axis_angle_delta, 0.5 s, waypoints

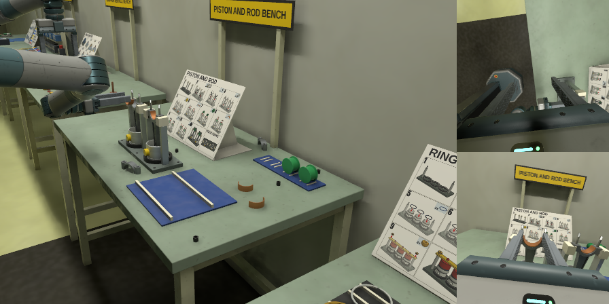R 672 192 216, 100 0 -1, 0 -100 0, 51. L 501 380 329, 0 0 -100, 100 3 0, 100. Base. Camera 171 -1258 604, 52 77 -38, 83 -56 1

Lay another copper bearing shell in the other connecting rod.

right position: 2.4 -0.2 -0.2; rotation: -0.66 -0.75 0.01 0.5; gripper: 4.1
left position: 0.0 0.0 0.0
base: 0.0 0.0 0.0
